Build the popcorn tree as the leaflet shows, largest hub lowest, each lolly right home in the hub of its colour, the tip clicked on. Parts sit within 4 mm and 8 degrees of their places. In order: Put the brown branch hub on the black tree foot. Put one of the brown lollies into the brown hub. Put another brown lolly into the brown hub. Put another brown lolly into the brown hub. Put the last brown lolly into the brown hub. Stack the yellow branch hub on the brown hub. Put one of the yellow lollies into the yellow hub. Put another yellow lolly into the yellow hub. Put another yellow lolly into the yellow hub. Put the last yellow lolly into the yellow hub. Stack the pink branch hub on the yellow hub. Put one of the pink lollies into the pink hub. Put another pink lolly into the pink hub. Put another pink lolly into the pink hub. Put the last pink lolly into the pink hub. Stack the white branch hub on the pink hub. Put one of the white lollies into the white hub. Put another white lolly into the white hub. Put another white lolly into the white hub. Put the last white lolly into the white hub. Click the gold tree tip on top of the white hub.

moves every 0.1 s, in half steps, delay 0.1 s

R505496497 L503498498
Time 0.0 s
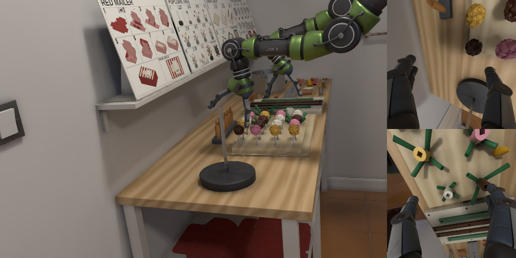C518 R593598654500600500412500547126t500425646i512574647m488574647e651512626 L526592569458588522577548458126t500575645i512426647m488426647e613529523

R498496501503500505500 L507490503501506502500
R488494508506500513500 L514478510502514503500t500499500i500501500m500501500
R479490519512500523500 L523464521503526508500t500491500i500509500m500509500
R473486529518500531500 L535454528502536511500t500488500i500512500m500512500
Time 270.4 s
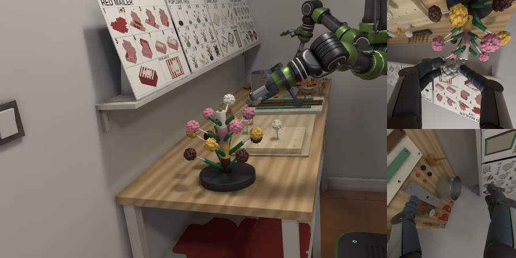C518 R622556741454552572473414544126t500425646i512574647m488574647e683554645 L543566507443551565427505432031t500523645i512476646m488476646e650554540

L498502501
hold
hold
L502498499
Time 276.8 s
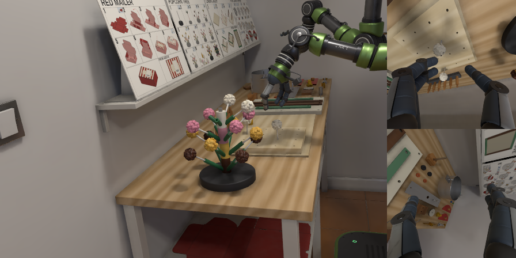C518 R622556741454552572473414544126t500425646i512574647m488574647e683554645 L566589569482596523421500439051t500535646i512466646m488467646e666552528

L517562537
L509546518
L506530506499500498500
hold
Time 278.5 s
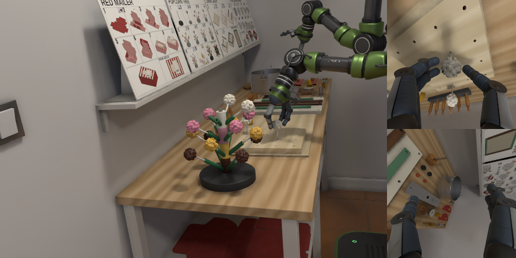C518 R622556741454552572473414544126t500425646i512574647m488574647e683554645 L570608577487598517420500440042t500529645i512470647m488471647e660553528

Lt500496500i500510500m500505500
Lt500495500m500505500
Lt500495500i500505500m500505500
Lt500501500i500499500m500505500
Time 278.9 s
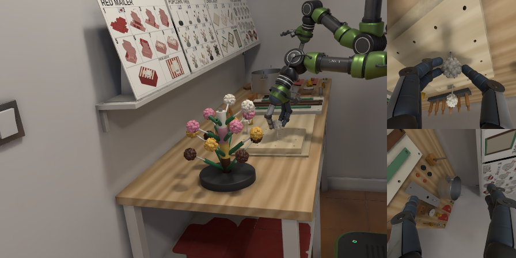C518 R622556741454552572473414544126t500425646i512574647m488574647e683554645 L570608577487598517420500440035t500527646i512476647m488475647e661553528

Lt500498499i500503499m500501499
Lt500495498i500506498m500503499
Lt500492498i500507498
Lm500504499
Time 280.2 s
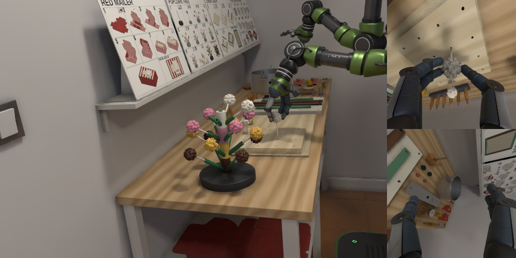C518 R622556741454552572473414544126t500425646i512574647m488574647e683554645 L570601577487598517420500440032t500525645i512477647m488477646e660553528

hold
L501492497
hold
hold
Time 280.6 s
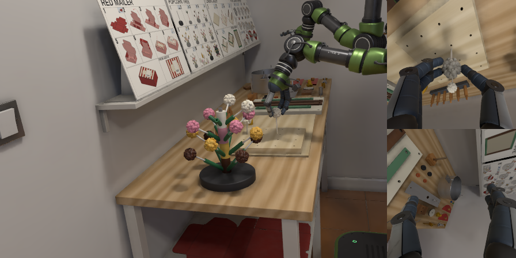C518 R622556741454552572473414544126t500425646i512574647m488574647e683554645 L570597577487598517420500440032t500525645i512477647m488477646e660553528

hold
L497482481503500498500
L489464462508500497500
L482438435513500494500
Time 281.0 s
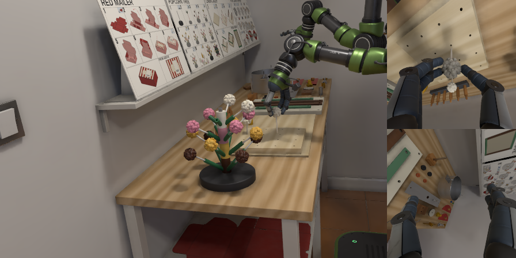C518 R622556741454552572473414544126t500425646i512574647m488574647e683554645 L569596576488598517420501440032t500525645i512477647m488477646e660553529

L476420415517500494500
L468406399521498491500
L460400390522498490500
L451400387522498490500
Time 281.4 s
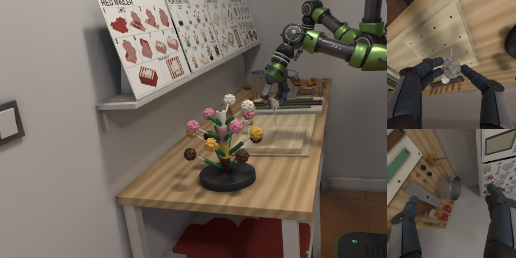C518 R622556741454552572473414544126t500425646i512574647m488574647e683554645 L565584564492596526421510440032t500525645i512477647m488477646e662553532

L442402385524500489500m500506498
L435408385525500491500t500491498i500509498m500507498
L429414382527500490500
L421422382527500490500t500492498i500508498m500506498
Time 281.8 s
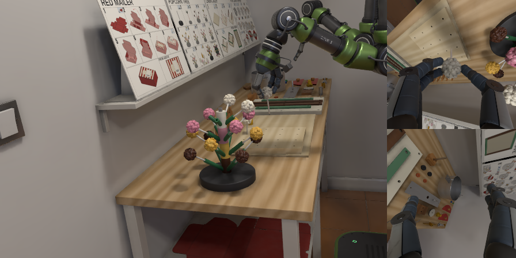C518 R622556741454552572473414544126t500425646i512574647m488574647e683554645 L556569548497592539422522442031t500525645i512477647m488477646e651554538

L416428381527498487500t500493498i500507498m500505498
L410438382529498486500
L402446382529498486500
L398458383530498488500
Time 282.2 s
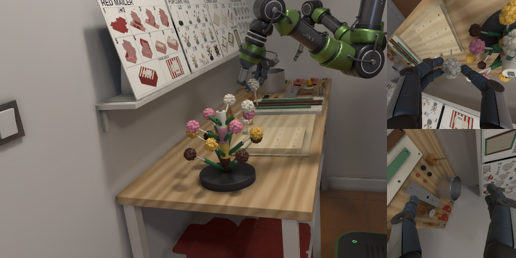C518 R622556741454552572473414544126t500425646i512574647m488574647e683554645 L543559531503585553424536445031t500525645i512477647m488477646e628552532

L395470382530498488500
L394484383532498487500
L394496383532498487500t500491498i500508498m500506499
L394510383532498487500t500490497i500509497m500507498
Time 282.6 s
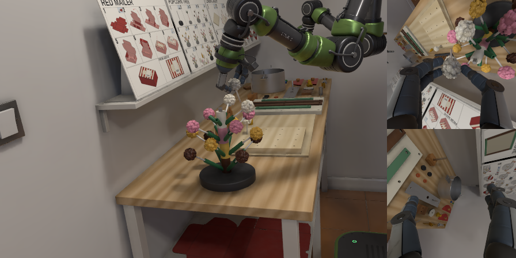C518 R622556741454552572473414544126t500425646i512574647m488574647e683554645 L527555513509574566428551452031t500525645i512477647m488477646e607543519

L397522385530498488500t500489497i500510497m500508498
L408530395527496490500
L424534408522496490500
L449538440517496494500
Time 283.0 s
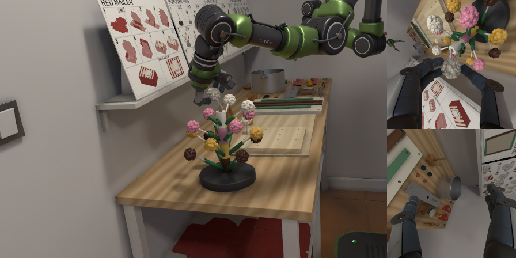C518 R622555740454551572473414544126t500425646i512574647m488574647e683554645 L511558496514561578432563462031t500525645i512477646m488477646e591528505

L474540474
L493536500504498500500
L500524512
L503512512
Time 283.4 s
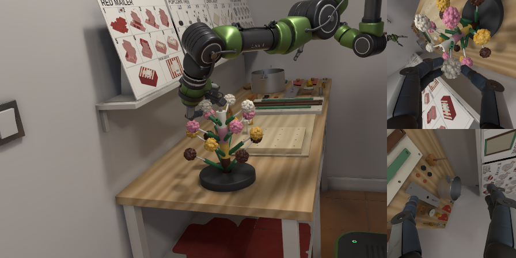C518 R622555740454551573473414544126t500425646i512574647m488574647e684554645 L506564491514556582435567466031t500525645i512477646m488477646e583516497

hold
hold
hold
hold
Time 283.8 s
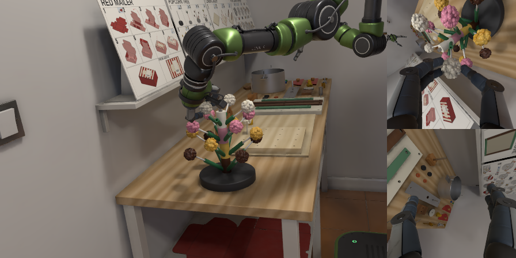C518 R622555741454552573473414544126t500425646i512574647m488574647e683554645 L506565492514556582434567465031t500525645i512477646m488477646e584517498

hold
hold
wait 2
L505496504
hold
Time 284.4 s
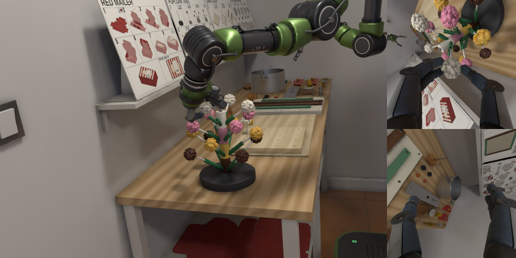C518 R622555741454552573473414544126t500425646i512574647m488574647e684554645 L506565492514556582434567465031t500525645i512477646m488477646e584517498

hold
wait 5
L506498501499500498500
L508500502497502499500
hold
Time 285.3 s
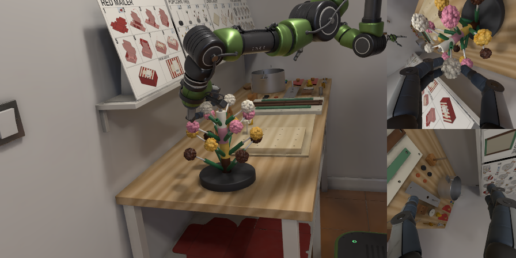C518 R622555741454551573473414544126t500425646i512574647m488574647e683554645 L506565492514556582435567465031t500525645i512477646m488477646e584517498

L508500505
L505500504
L505500504
L505500504
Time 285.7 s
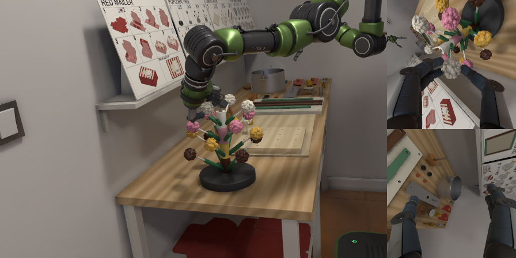C518 R622555741454552573473414544126t500425646i512574647m488574647e683554645 L507565493515557581434567465031t500525645i512477646m488477646e584518499

hold
hold
hold
hold
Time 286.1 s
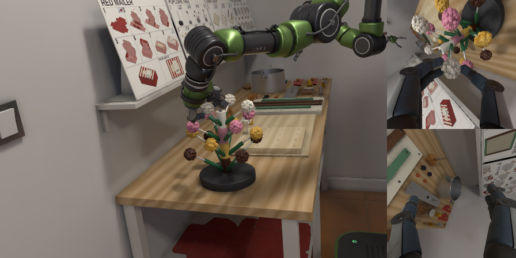C518 R622555741454551573473414544126t500425646i512574647m488574647e683554645 L507566493515557581434567465031t500525645i512477646m488477646e585519499

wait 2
L501498502
hold
L502500503
L503500505
L504500507
L504500507
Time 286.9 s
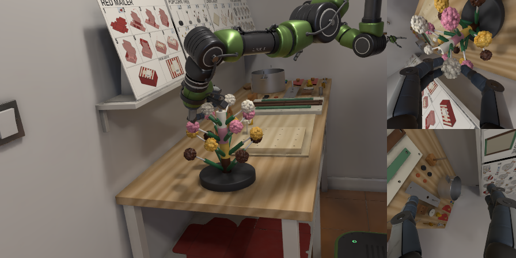C518 R622555740454551573473414544126t500425646i512574647m488574647e683554645 L507566493515557581434567465031t500525645i512477646m488477646e584519499

L504500507
L504502507
hold
hold
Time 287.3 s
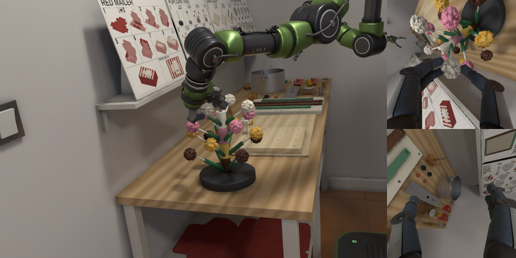C518 R622555741454551573473414544126t500425646i512574647m488574647e683554645 L507566494515557581434567465031t500525645i512477646m488477646e585519500

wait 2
L507504507
L510510515
L512516523
L514518525
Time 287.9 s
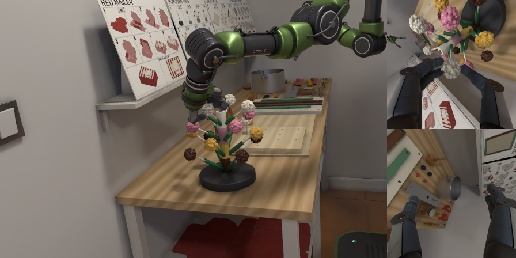C518 R622555740454551573473414544126t500425646i512574647m488574647e684554645 L508567495515557581434567465031t500525645i512477646m488477646e585520500

L512516523
L511514521
L507508515
hold
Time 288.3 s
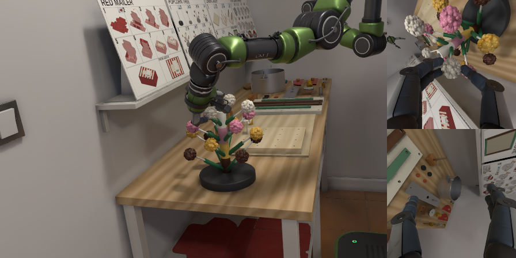C518 R622555741454552573473414544126t500425646i512574647m488574647e683554645 L509570498515557581434567465031t500525645i512477646m488477646e587524503

hold
hold
hold
L505500504t500492498i500507498m500505499
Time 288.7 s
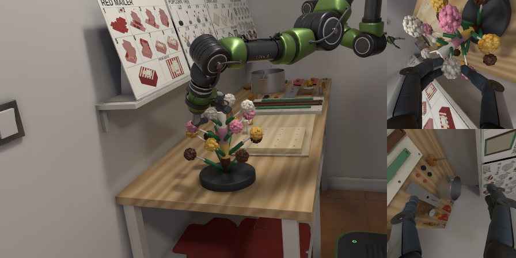C518 R622555740454551573473414544126t500425646i512574647m488574647e683554645 L509571499515557581434567465031t500525645i512478646m488477646e588524503

L504498502t500497500i500502500m500502500
Lt500501500i500499500m500499500
Lt500502500i500498500m500498500
Lt500503500i500497500m500497500
Lt500504500i500496500m500496500
Lt500506500i500493500m500494500
Lm500494500
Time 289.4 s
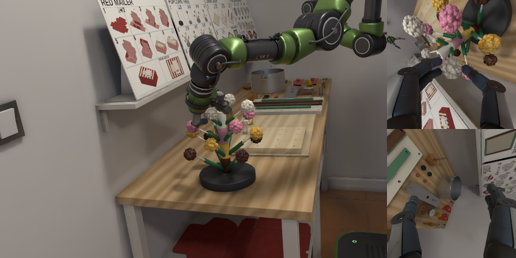C518 R622555741454552573473414544126t500425646i512574647m488574647e684554645 L509571499515557581434567465038t500529645i512474647m488474646e588524503

Lt500502500
hold
hold
hold
L492478491
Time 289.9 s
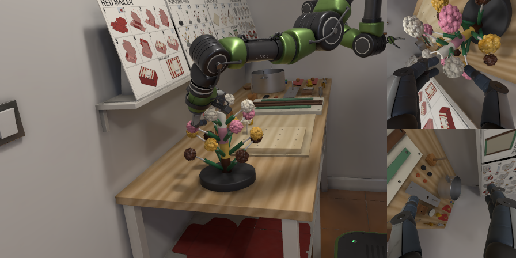C518 R622555741454551573473414544126t500425646i512574647m488574647e684554645 L509571499515557581434567465048t500533645i512468647m488468646e588524503

L481460489498500501500t500502500i500498500m500498500
L479444516494500506500
L486442559488502515500
L502450606484502523500
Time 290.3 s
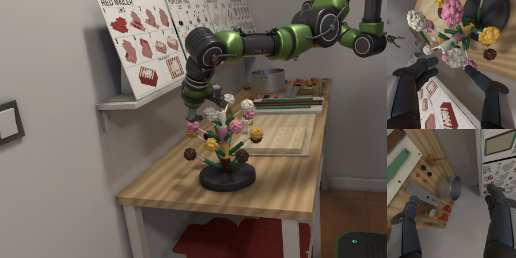C518 R622555740454551573473414544126t500425646i512574647m488574647e683554645 L506565499514558580434565464050t500534645i512467647m488467646e586522502

L515458633481504526500
L529472648480504527500
L538486651480504527500
L549504649480504527500
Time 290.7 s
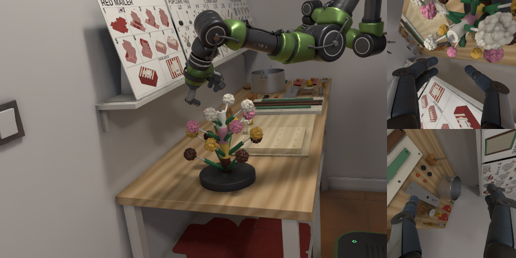C518 R622556741454552573473414544126t500425646i512574647m488574647e683554645 L508560518507568573425552459051t500535645i512466647m488467646e593533514

L554516646482504528500
L561526642482504528500
L565534637482504528500
L567544633481504526500
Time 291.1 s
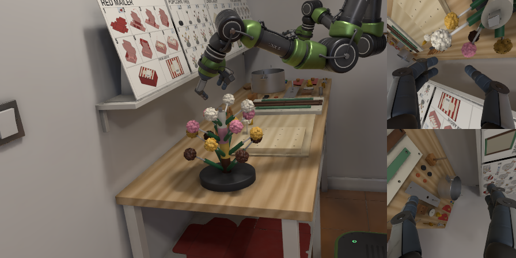C518 R622556741454552573473414544126t500425646i512574647m488574647e683554645 L515563540498576565418536456051t500535645i512466647m488467646e607545527

L570550631481504526500
L572556627481504526500
L573560624481504526500
L573566620481504526500
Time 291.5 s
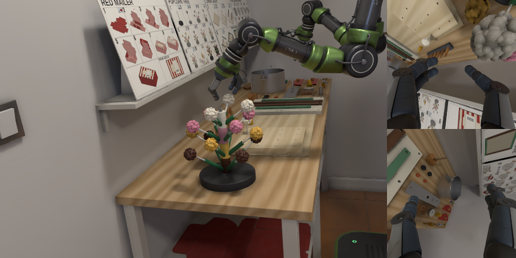C518 R622556741454552572473414544126t500425646i512574647m488574647e683554645 L525571559488581557413519454051t500535645i512466647m488467646e626552536

L571568618481504526500
L571570618483504525500
L570570619483504525500
L568572620483504525500
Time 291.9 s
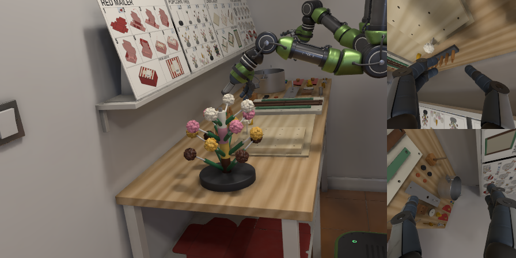C518 R622556741454552572473414544126t500425646i512574647m488574647e683554645 L535581578478585549411502455051t500535645i512466647m488467646e643554539

L564570618483504525500
L560566611483504525500
L552560600485504521500
L534556575489504516500
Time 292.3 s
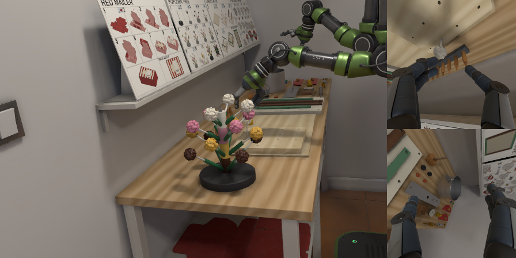C518 R622556741454552572473414544126t500425646i512574647m488574647e683554645 L544592595467585541411487457051t500535645i512466647m488467646e651554535

L520552549
L506542525
L500528512
L499514503
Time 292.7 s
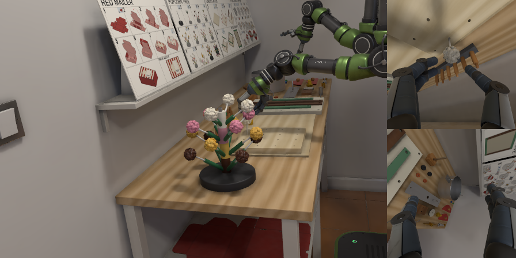C518 R622556741454552572473414544126t500425646i512574647m488574647e683554645 L547600603463585538411480459051t500535645i512466647m488467646e651554535

hold
hold
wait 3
L500500496
L498500494
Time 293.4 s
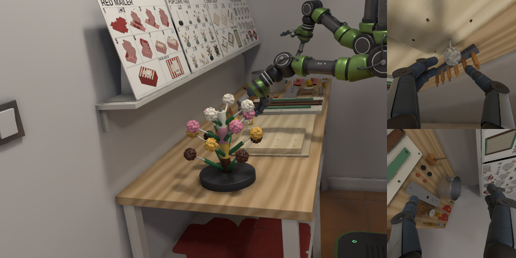C518 R622556741454552572473414544126t500425646i512574647m488574647e683554645 L547601604463585538411480459051t500535645i512466647m488467646e650554535

hold
hold
hold
hold
L497514499
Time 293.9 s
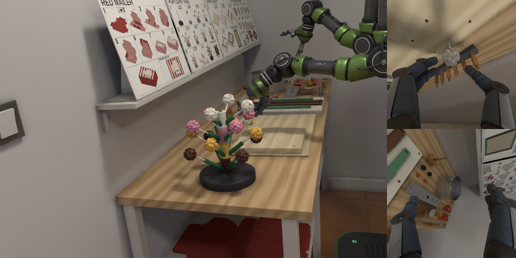C518 R622556741454552572473414544126t500425646i512574647m488574647e683554645 L547601603463585538411480459051t500535645i512466647m488467646e650554535

L496528500t500496500i500504500m500504500
L491540501t500498500i500502500m500502500
L491542501t500494499i500505499m500504500
L494532502t500499500i500501500m500500501
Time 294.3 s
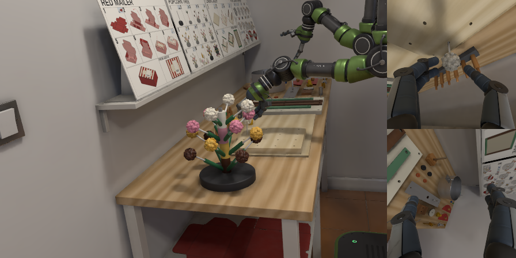C518 R622556741454552572473414544126t500425646i512574647m488574647e683554645 L546605603463585538411480459047t500532645i512469647m488469646e649554536

Lt500496500i500503500m500503500
Lt500501500i500499500m500500501
Lt500497500i500504500m500504500
Lt500496500i500510500m500510500
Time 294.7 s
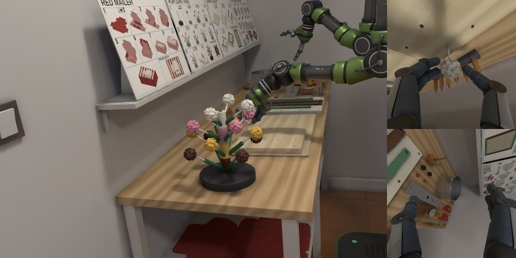C518 R622556741454552572473414544126t500425646i512574647m488574647e683554645 L545609604463585538411480459043t500530645i512470646m488470647e648554537

Lt500491500m500506499
Lt500496500i500505500m500506499
Lt500499499i500500499m500502499
Lt500496499i500503499m500505499
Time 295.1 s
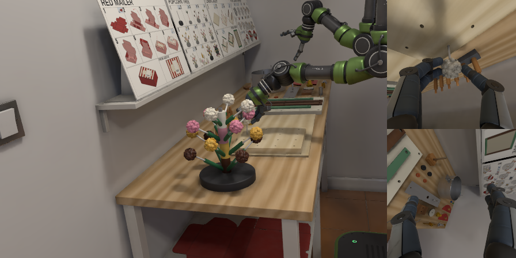C518 R622556741454552572473414544126t500425646i512574647m488574647e683554645 L545609604463585538411480459034t500527646i512476647m488475647e648554537

Lt500492497i500506498m500507498
hold
Lt500492498i500506498
Lm500507498
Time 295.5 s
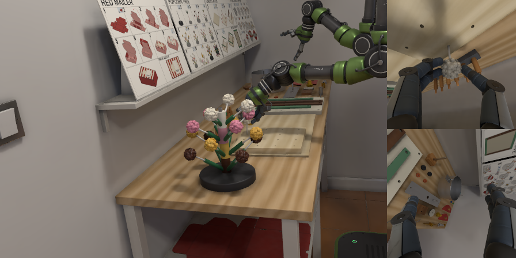C518 R622556741454552572473414544126t500425646i512574647m488574647e683554645 L545609604463585538411480459032t500526644i512477646m488476646e648554537

hold
Li500506499
hold
hold
L502482499t500490497i500508498m500508498
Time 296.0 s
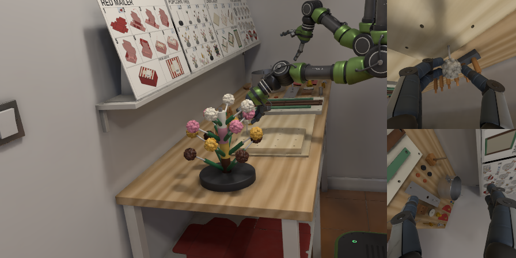C518 R622556741454552572473414544126t500425646i512574647m488574647e683554645 L545609604463585538411480459032t500526645i512477646m488477646e648554537

L502466499t500489497m500509498
L502450499
L502442499i500509498
L502444499
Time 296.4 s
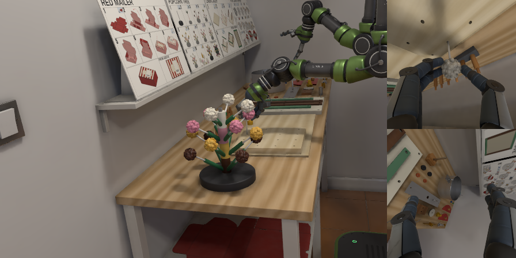C518 R622556741454552572473414544126t500425646i512574647m488574647e683554645 L545604604463585538411480459031t500525644i512477646m488477646e649554537

L502452499
L503468498
hold
L501492497
